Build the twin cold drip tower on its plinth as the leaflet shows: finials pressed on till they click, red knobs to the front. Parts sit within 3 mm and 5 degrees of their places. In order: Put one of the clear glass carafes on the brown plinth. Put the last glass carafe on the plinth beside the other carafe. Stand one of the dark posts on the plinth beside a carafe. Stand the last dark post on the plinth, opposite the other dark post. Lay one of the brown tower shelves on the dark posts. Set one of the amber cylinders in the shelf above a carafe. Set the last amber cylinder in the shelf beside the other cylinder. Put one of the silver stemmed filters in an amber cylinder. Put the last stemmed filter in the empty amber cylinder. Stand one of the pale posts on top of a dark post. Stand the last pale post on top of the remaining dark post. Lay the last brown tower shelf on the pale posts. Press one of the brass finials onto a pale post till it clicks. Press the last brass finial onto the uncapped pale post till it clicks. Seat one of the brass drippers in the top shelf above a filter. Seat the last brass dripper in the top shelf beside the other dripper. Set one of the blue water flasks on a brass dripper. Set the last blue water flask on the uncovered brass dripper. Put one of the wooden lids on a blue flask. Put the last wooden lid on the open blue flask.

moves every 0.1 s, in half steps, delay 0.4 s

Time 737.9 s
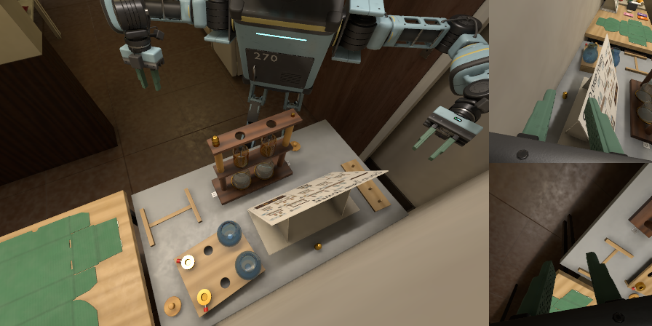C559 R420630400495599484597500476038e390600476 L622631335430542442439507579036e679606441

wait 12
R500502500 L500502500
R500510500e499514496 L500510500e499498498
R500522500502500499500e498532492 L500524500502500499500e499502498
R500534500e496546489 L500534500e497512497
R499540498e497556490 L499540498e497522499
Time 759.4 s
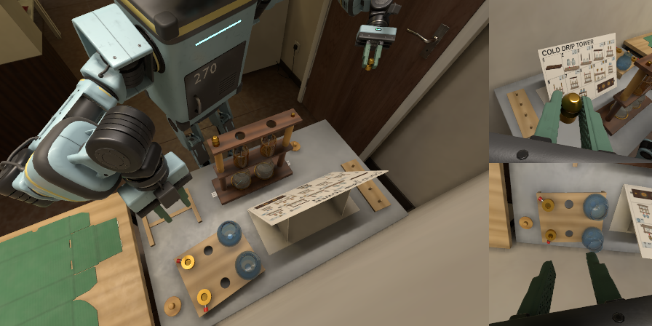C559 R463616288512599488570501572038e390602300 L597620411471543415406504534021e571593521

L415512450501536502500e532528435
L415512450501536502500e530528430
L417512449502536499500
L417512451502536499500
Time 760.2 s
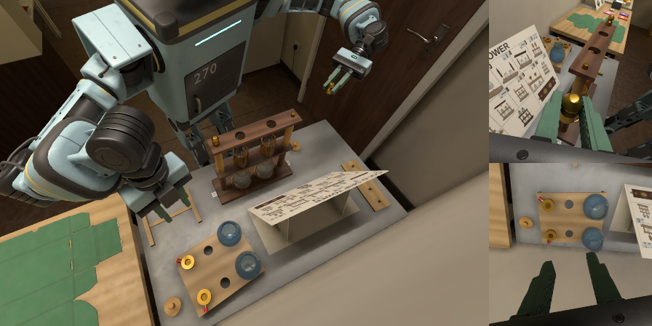C559 R463616288512599488570501572038e390602300 L560626389430544444438501578021e584608493

L490500495500504500500
hold
hold
L482504491
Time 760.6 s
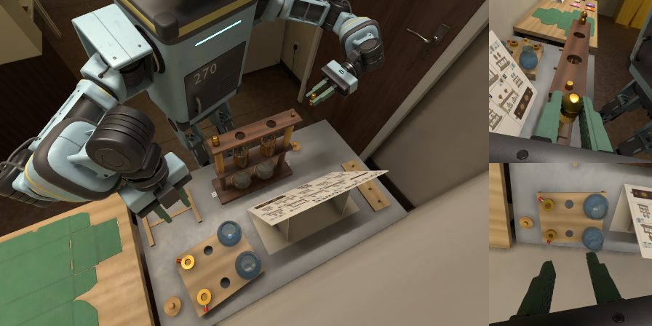C559 R463616288512599488570501572038e390602300 L547628381419544461456500590021e586612479

L462506481
L452506473503500501500e502502474
L452506473
L464512480
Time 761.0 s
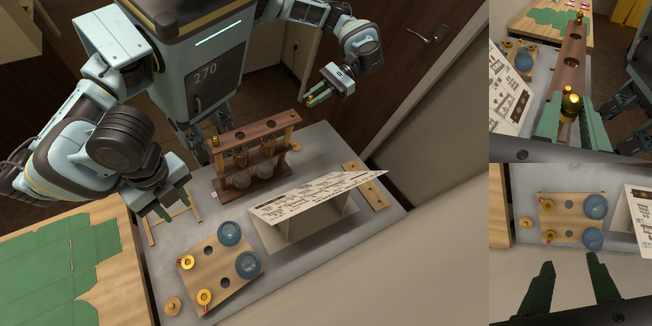C559 R463616288512599488570500572038e390602300 L546628381419544461456500590021e586613478

L477518488
L490520495
L497518499
L500518500
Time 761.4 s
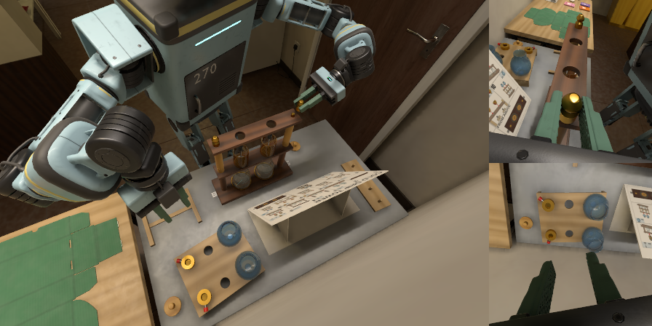C559 R463616288512599488570500572038e390602300 L536629376419544461457499590021e586614473

L500518500
hold
L501510502502500499500
hold
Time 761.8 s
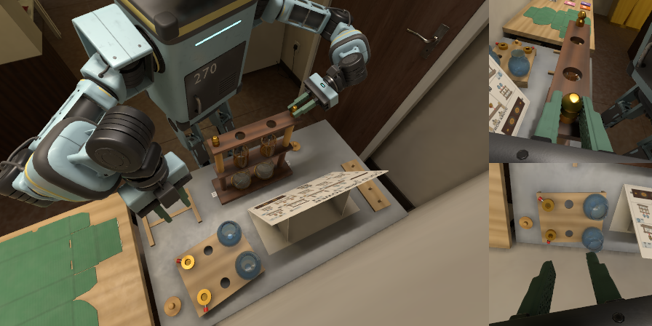C559 R463616288512599488570500572038e390602300 L534633375419543461456499590021e585616472

L500510500
hold
L497512499
hold
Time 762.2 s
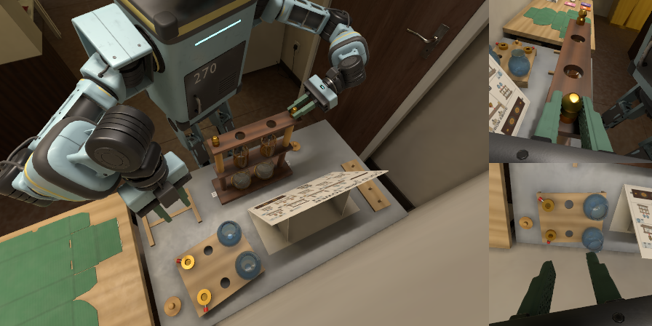C559 R463616288512599488570500572038e390602300 L534634375418543461456499590021e585616473

L496516499
L496518499
hold
L498516501
L501512502
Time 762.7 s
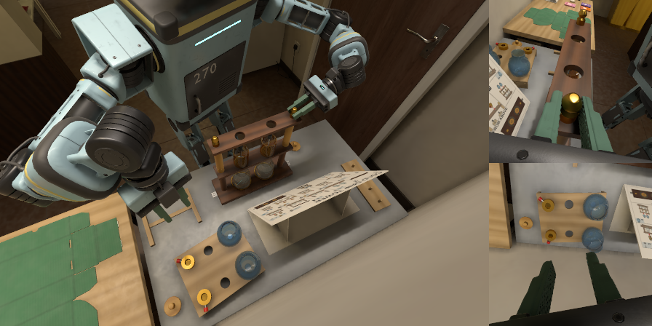C559 R463616288512599488570500572038e390602300 L534634374418542461456499590021e585616472

L503506501
L503500501
L501496502
hold
hold
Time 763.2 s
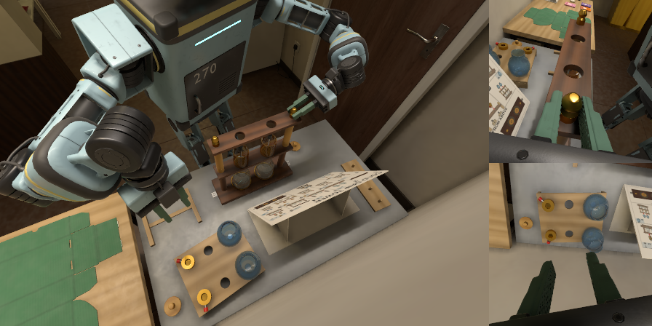C559 R463616288512599488570500572038e390602300 L534634374418542461456499590021e585617472

hold
L502498499
hold
L502504499
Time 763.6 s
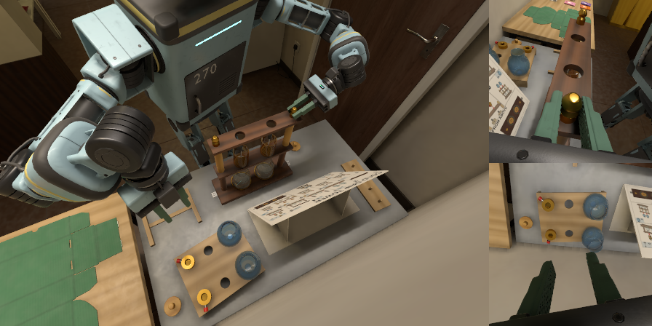C559 R463616288512598488570500572038e390602300 L534634375419543461456499590021e585616472

L501510502
hold
L501506502
hold
hold
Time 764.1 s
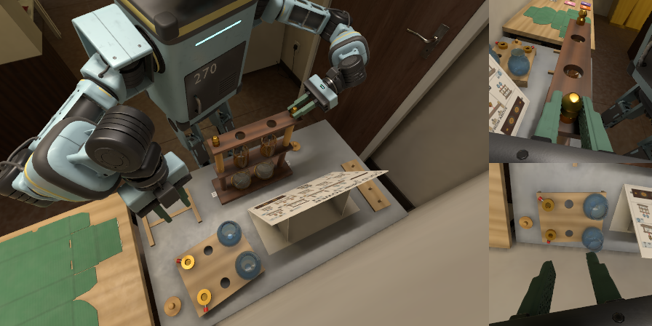C559 R463616288512598488570500572038e390602300 L534634374419543461456498590021e585616472

L500504500502500499517
L500502500
hold
hold
hold
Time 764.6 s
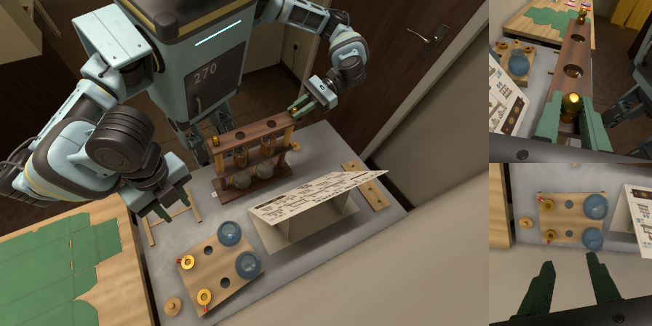C559 R463616288512599488570500572038e390602300 L534634375418543461456499590022e585616473

hold
hold
R496528495501500502528e477492507 L500472500
R490560488503500503500e461482515 L501446502499500498500
R482582483503502503500e452486520 L507438508500504494500
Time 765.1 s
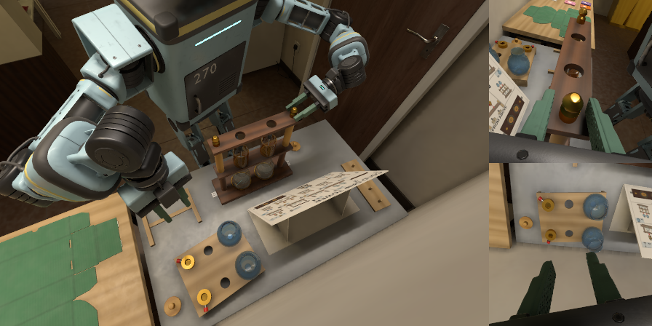C559 R463616288512598488570500572038e390602300 L534634375419543461456498590038e585616472

R479598479505502503500e458498520 L516444516503510491500
R479606479506500505500e468506517 L527456527505518484500
R481604479504500505500 L535468537507524475500
R481604479503502503500 L539476542508528472500
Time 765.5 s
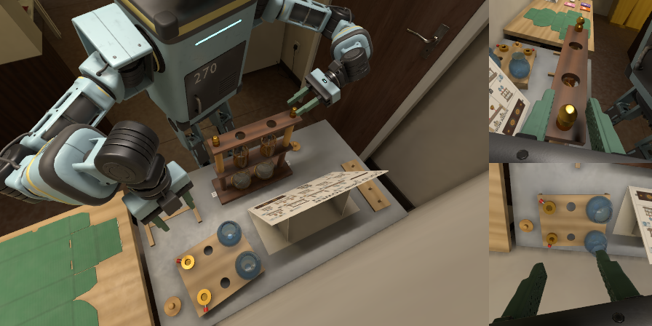C559 R461627286510599489570501571066e384600303 L535625375419545462457499590038e586612472

R481602479503502503500 L543480543508528472500
R479604479504502505500 L543482543507528470500
R481604479506500505500 L546486544507528470500
R481606479505500503500 L551488547503528470500
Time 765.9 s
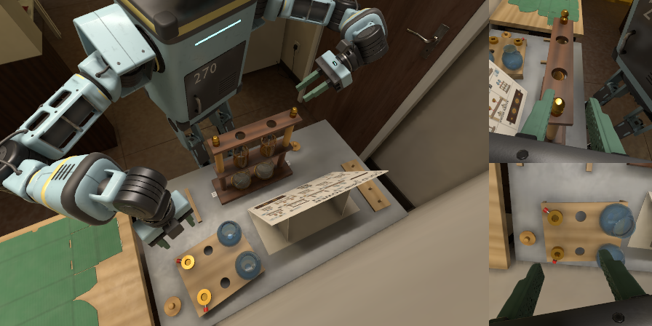C559 R457649282507600493571500571066e378602306 L542618382423559477472501596038e588603470

R481604479503502503500 L553492548498530467500
R481602479504502505500 L558494551493532464500e502470518
R481598479504502505500 L563498551488532464500e501472529
R484584484503500503500 L567502552487532464500e499468542
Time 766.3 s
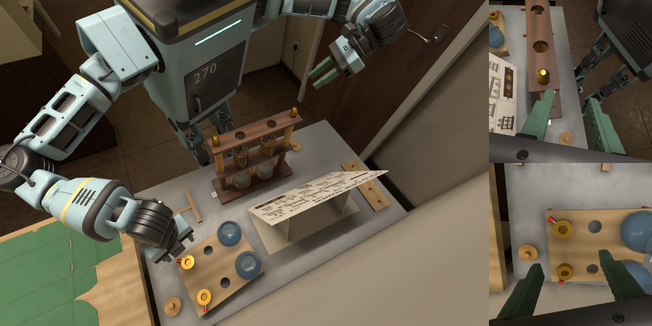C559 R452672277504600497571500570066e378607307 L552614392435575494492501600038e589596468

R488562489 L567504552487534464500e497468549
R494532494500500500500 L565504553488534464500e493468551
L565504553488532462500e489476558
L566502550486532462500e487486559
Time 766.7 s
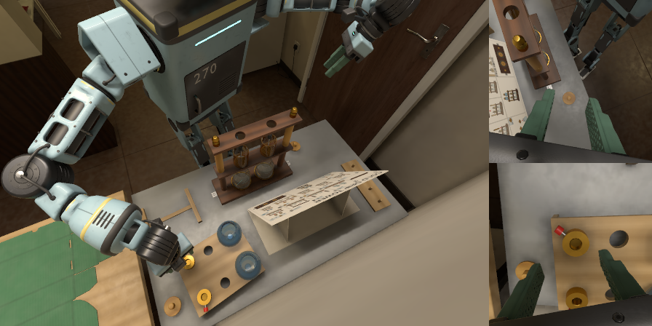C559 R449693273500600500572500570066e382615307 L565614403456590501517507598038e589590475

L568504550487532464500
L568502550487532464500
L566498548487532464500
L558500543490530468500
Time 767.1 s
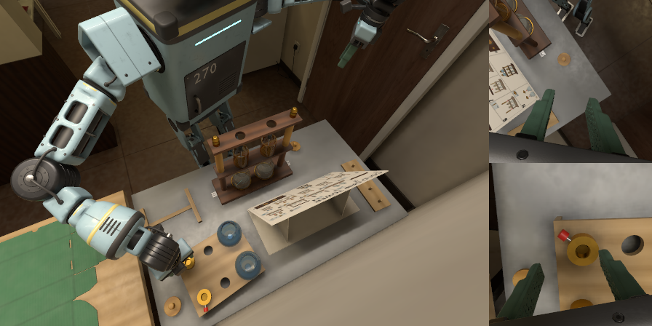C559 R448697272500600500572500570066e383617307 L580614414482598499543509590038e587585487

L549500535492526473500
L529500520495514483500
hold
hold
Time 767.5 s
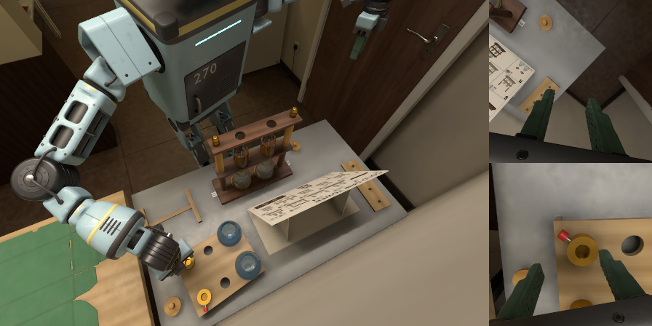C559 R448697272500600500572500570066e383617307 L593614424506599491565503576038e583586501

hold
R509514503 L500500500
R518530509
R520540510501502502500
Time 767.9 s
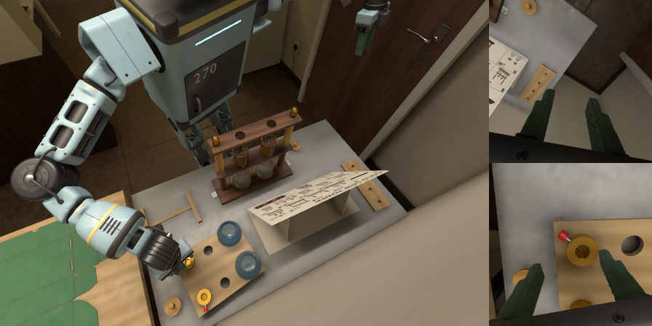C559 R448698272500600500572500570066e383617307 L597614427513598488569500572038e581587505

R516540505 L500500500
R509538503
R501530502
R501516502
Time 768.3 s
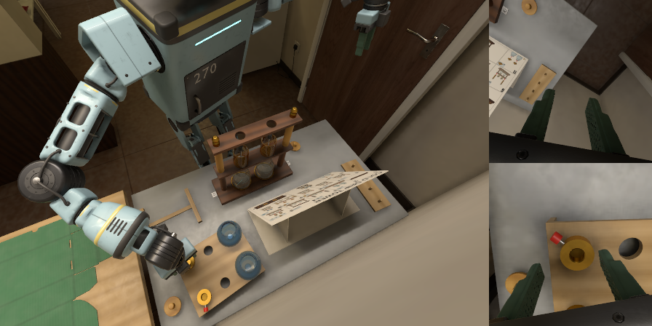C559 R451703273500600500572500569066e386620307 L597614427513598488569500572038e581587505

hold
R500500500
R500500500500500500460
R500500500500500500460
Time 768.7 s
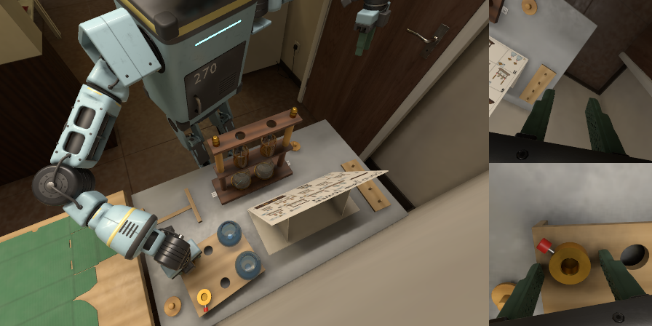C559 R452709274499600500572500569066e389624308 L597614427513598488569500572038e581587505

R500500500500500500460
R500500500500500500460
R500500500500500500490
R500500500500500500490
R500500500500500500490
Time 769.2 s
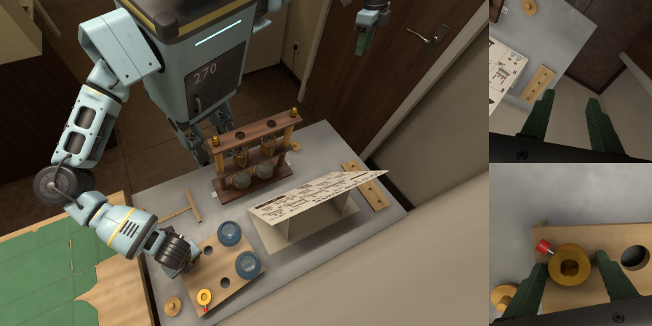C559 R452709274499600500572500569045e389624308 L597614427513598488569500572038e581587505

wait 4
R500482500
R500464500
R500452500
R500452500
R500454500
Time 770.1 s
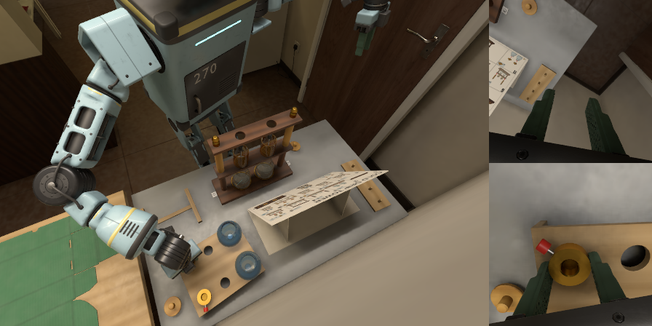C559 R452708274499600500572500569043e388623307 L597614427513598488569500572038e581587505

R500460500
R500476500
hold
hold
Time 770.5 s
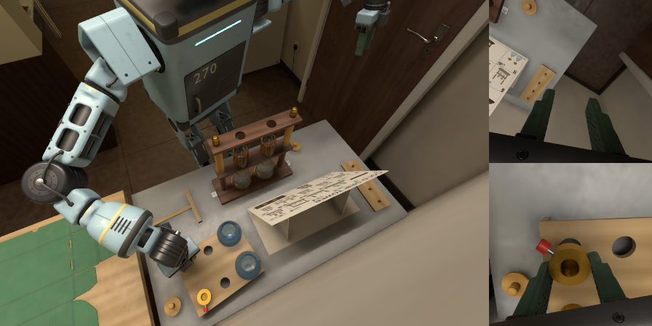C559 R452698274499600500572500569043e386619307 L597614427513598488569500572038e581587505

hold
R503500501e501494497
Re502484493
Re503478491
hold
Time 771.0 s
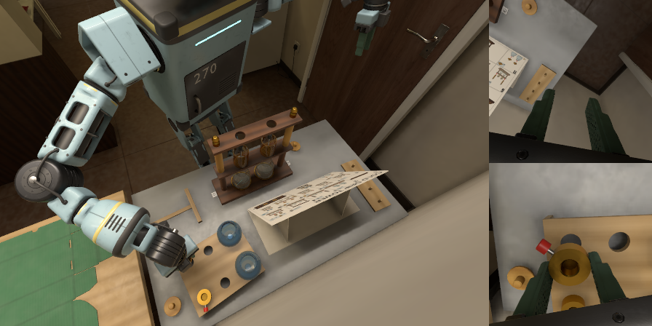C559 R452695274499600500572500569043e385617306 L597614427513598488569500572038e581587505

Re502480493
hold
R499498498
hold
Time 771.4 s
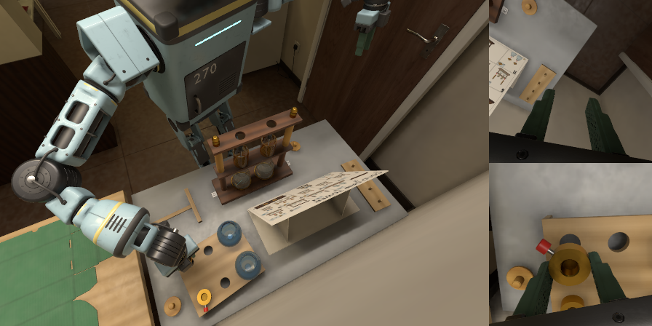C559 R452695274499600500572500569043e386614305 L597614427513598488569500572038e581587505

hold
R509476514500506500500
R518452530500512500500
R523432541500516500500
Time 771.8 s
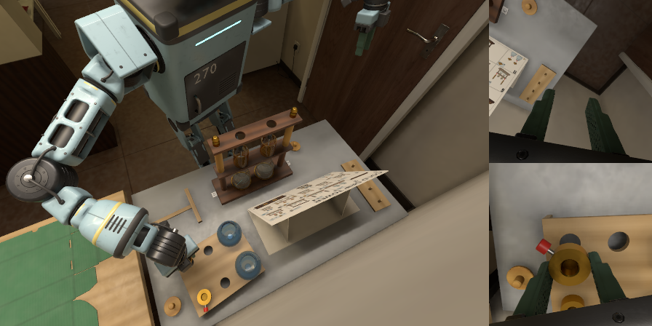C559 R452695274499600500572500569043e386612304 L597614427513598488569500572038e581587505

R528422550500520500500e494472495
R531416551500522500500
R532414553500522500500
R532416555502522499500
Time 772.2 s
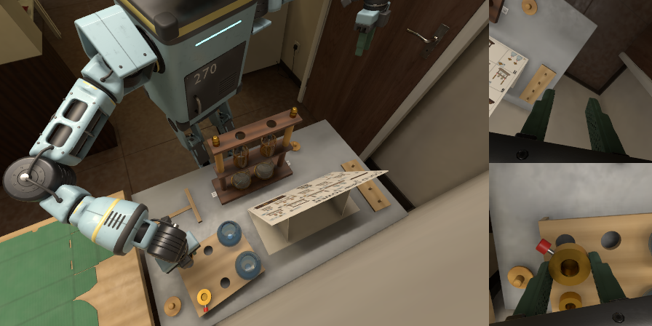C559 R454688278499600500576500565043e385610304 L597614427513598488569500572038e581587505

R532416555502522499500
R534416554500522500500
R534416554500522500500
R537418556502522499500
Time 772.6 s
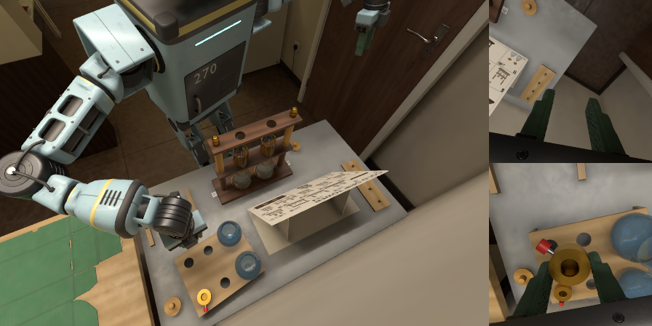C559 R461670289500600500586501552043e385605303 L597614427513598488569500572038e581587505

R537420557502520499500
R538420559500520500500
R538422561500522500500e562482482
R539428563502522499500e563462482
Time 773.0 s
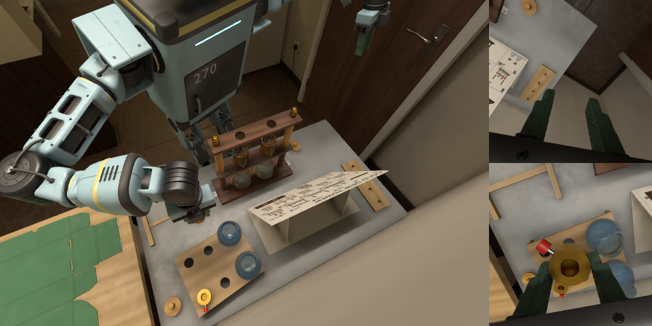C559 R467652301500600500593500537043e391604300 L597614427513598488569500572038e581587505

R538430568502524499500e564442484
R539438576502526499500e565436488
R538442580502526499500e568432495
R538454587502528499500e573438500
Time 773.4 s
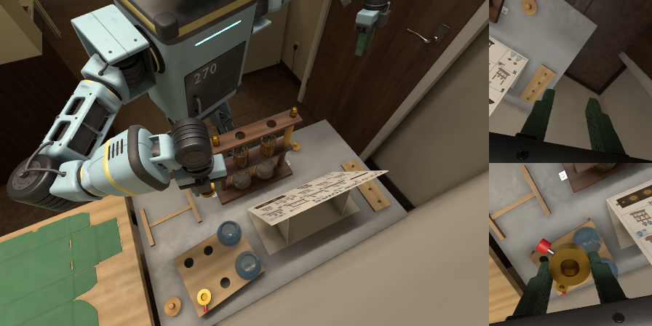C559 R475635314500600500598500522043e404599296 L597614427513598488569500572038e581587505

R539468590502530499500e581454504
R538488593502530499500
R535502592500528500500
R529514577500524500500
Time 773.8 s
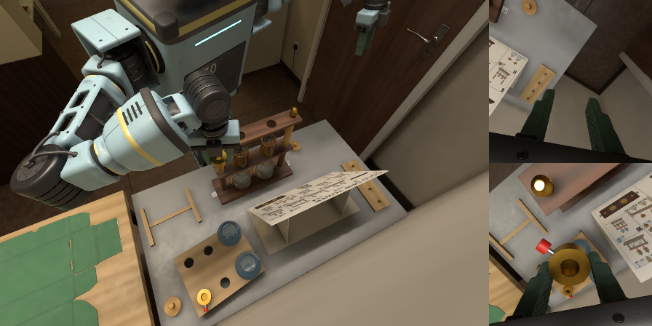C559 R483622330500600500600500503043e419585295 L597614427513598488569500572038e581587505

R520518557501516497500
R512512530501508497500
hold
hold
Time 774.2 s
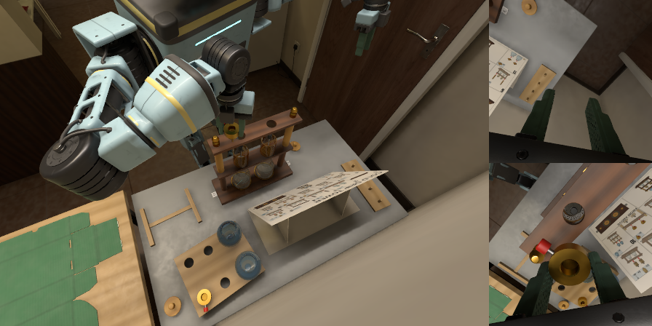C559 R491621350500600500598500482043e438581297 L597614427513598488569500572038e581587505

hold
hold
hold
hold
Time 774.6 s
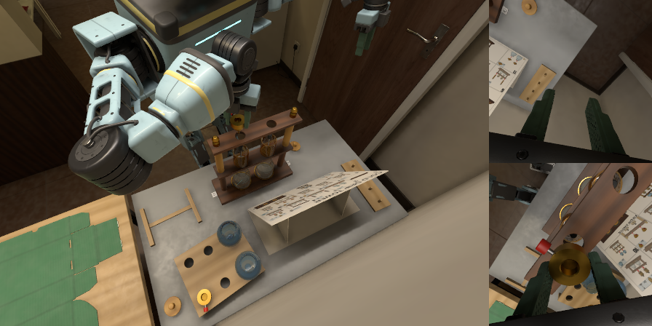C559 R493623355500600500597500476043e441581298 L597614427513598488569500572038e581587505

hold
R500498500
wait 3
R506510500501500502500
R512522498
R510534499
R503540501
R500540500
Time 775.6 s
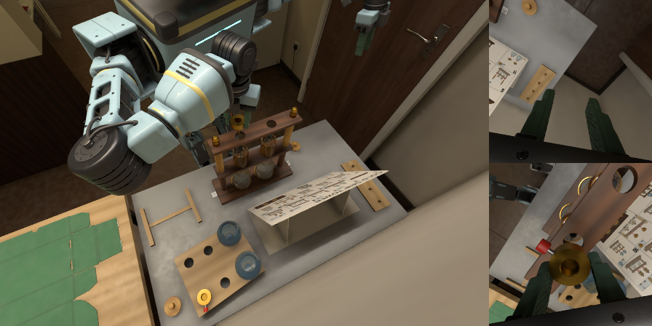C559 R493623355500600501597500476043e442582298 L597614427513598488569500572038e581587505

R500536500
R500526500e497510499
R498520501e497504499
R500510500
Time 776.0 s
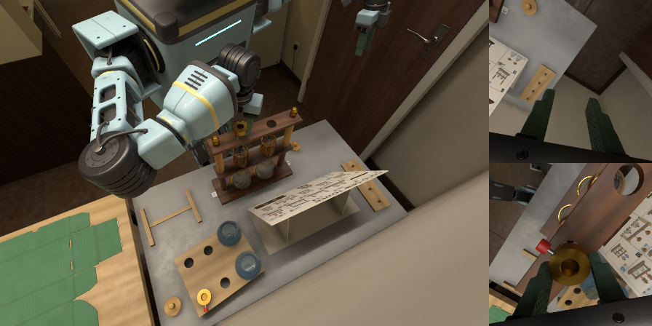C559 R495632355500600501597501476043e442587298 L597614427513598488569500572038e581587505

hold
hold
hold
R500502500500500500515
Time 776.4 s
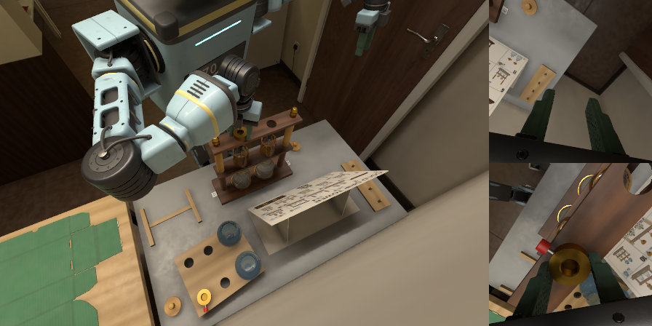C559 R495636355500600501597501476043e442588298 L597614427513598488569500572038e581587505

hold
hold
R500498500
hold
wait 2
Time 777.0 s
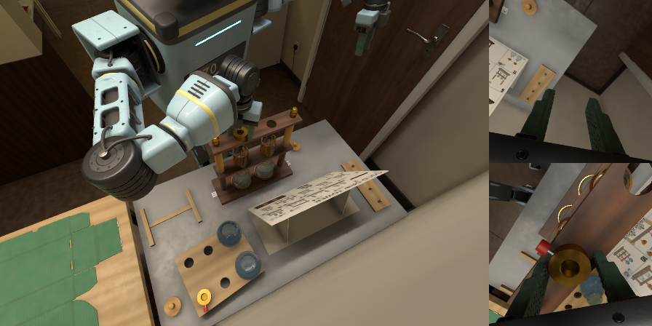C559 R495636355499600501597501476058e442589298 L597614427513598488569500572038e581587505

hold
R499474496
R496446487500504500500
R491432465500526500500
R484434442500550500508
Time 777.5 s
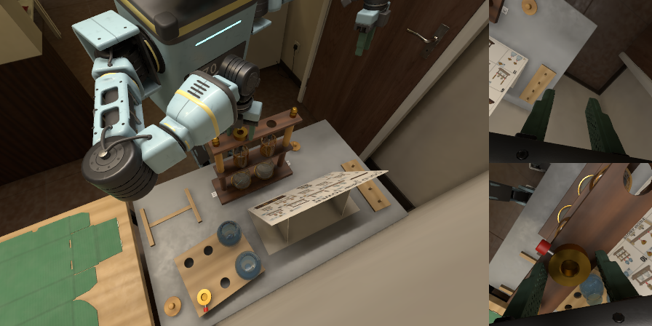C559 R495636355500600501597501476058e442589298 L597614427513598488569500572038e581587505

R480438424500562500500
R478444417500566500500
R478458417500568500500e429480495
R479478421500566500500e436488497
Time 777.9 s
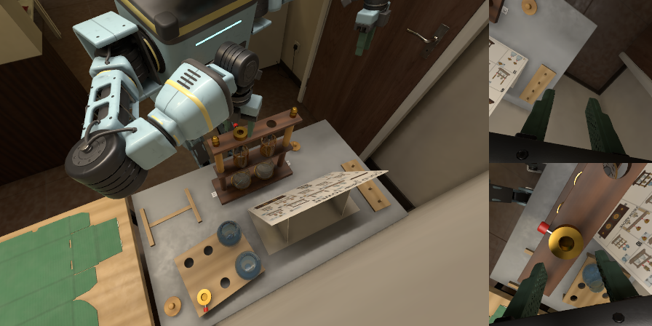C559 R493623348500600501591500459065e435582297 L597614427513598488569500572038e581587505

R480504423500566500500
R478526423499566503500
R478546425498566501500
R481566426498566501500
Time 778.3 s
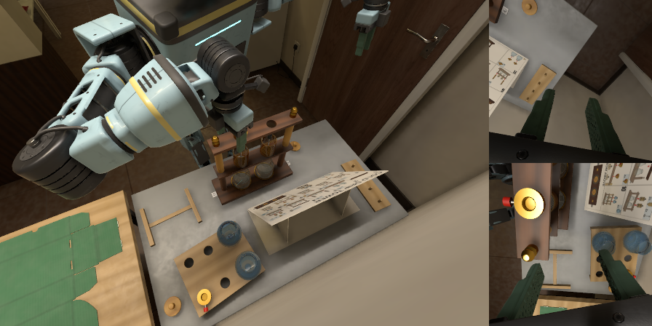C559 R488614330501600501560500420066e421578296 L597614427513598488569500572038e581587505

R481576428500566500500
R481578428500566500500
R481576428498566501500
R479578429498566501500e470522505
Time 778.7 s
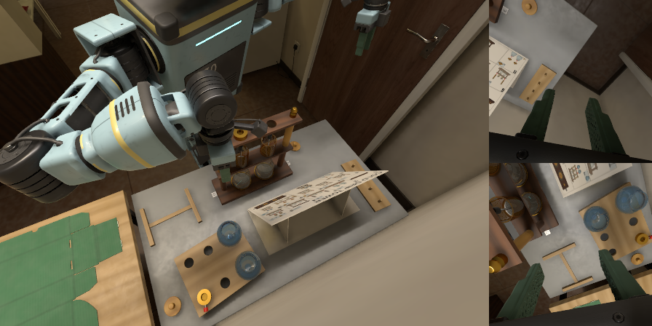C559 R484623314500600501514501401066e410583295 L597614427513598488569500572038e581587505

R479580429498566501500e475520506
R481578428497566499500e480522504
R481578428500566500500e489524504
R479580429500566500500
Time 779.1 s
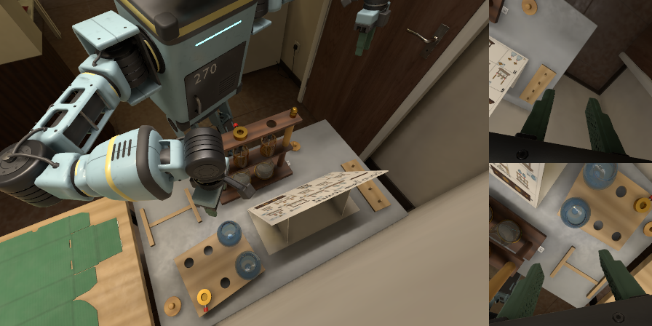C559 R480640299500600501465501406066e402590296 L597614427513598488569500572038e581587505

R481574428497564499500
R479582429498566501500
R482578430500566500500
R482578430500566500500
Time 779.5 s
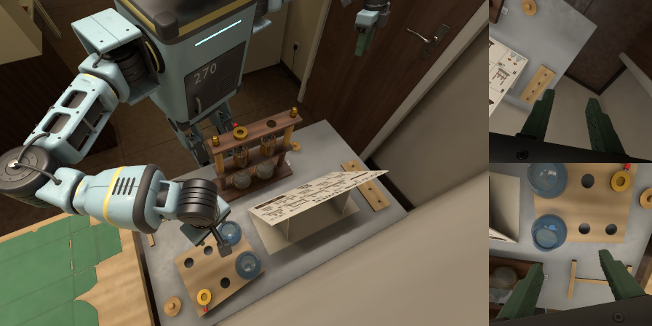C559 R476657283500600500425500434066e400595297 L597614427513598488569500572038e581587505

R481578428497566499500
R481576428497566499500
R484576430500566500500
R485576433500564500500
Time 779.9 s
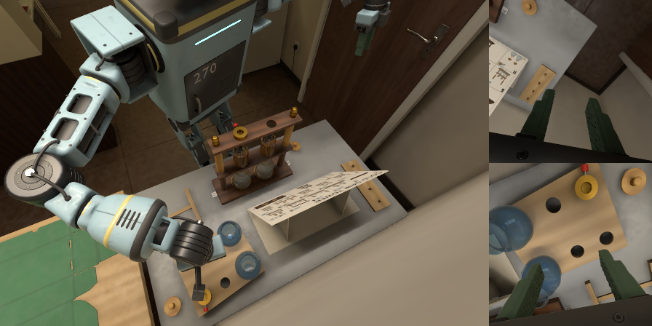C559 R472674268500600501402500479066e402601297 L597614427513598488569500572038e581587505

R486564444498552501500
R490548457498540501500
R497524478499522498500
R502506493
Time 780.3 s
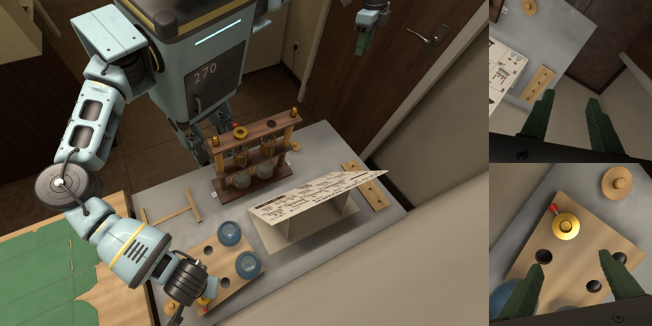C559 R468691252500600501404499527066e410609297 L597614427513598488569500572038e581587505

hold
hold
hold
hold
